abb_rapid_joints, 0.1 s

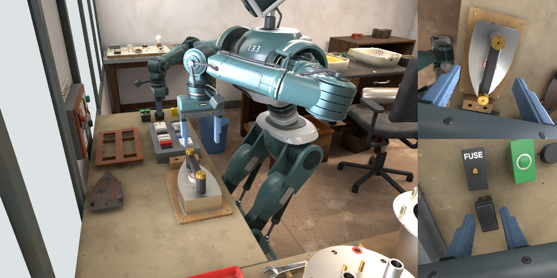R joints 62 75 -73 119 -102 84 48, 373 -334 43, 2 -1 -100, -8 -100 1, 36. L joints 100 66 -87 114 99 -100 -48, 399 297 195, 0 0 -100, 99 -11 0, 75. Torso joints 349. Base. Camera 649 979 560, -33 -83 -45, -93 37 0
T_ROB_R: MoveAbsJ [62.1,75.0,-73.0,119.2,-102.0,84.4,48.3], vmax, fine, tool0;
T_ROB_R: g_MoveTo 35.8;
T_ROB_L: MoveAbsJ [100.0,66.4,-86.6,114.4,98.7,-99.8,-47.7], vmax, fine, tool0;
T_ROB_L: g_MoveTo 74.7;
Set_torso [348.6];
Set_base [0.0,0.0,0.0];

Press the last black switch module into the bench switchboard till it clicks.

T_ROB_R: MoveAbsJ [62.0,75.1,-73.0,119.3,-102.1,84.3,48.3], vmax, fine, tool0;
Set_base [0.1,-0.1,0.0];
